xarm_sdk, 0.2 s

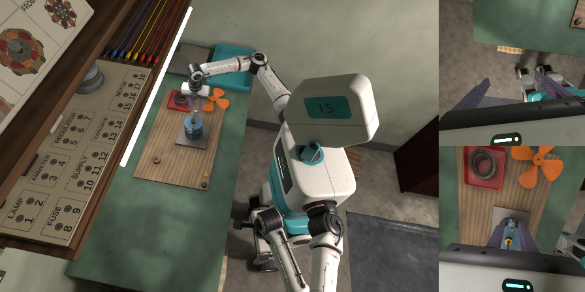R 453 -465 1000, 0 0 -100, -97 24 0, 36. L 273 240 1080, 0 0 -100, 0 -100 0, 128. Base. Camera 484 462 2103, -10 -53 -84, -99 9 6
right.set_servo_cartesian([453.1, -464.9, 1000.0, 179.8, -0.2, -103.9])
right.set_gripper_position(242)
left.set_servo_cartesian([272.5, 240.2, 1080.1, 180.0, 0.0, 0.1])
left.set_gripper_position(850)
base.move(0.0, 0.0, 0.0)

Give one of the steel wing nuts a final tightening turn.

right.set_servo_cartesian([453.4, -464.8, 993.1, 179.9, -0.1, -103.9])
left.set_servo_cartesian([272.2, 240.2, 1080.1, 180.0, 0.0, 0.1])
base.move(-0.1, 0.0, 0.0)
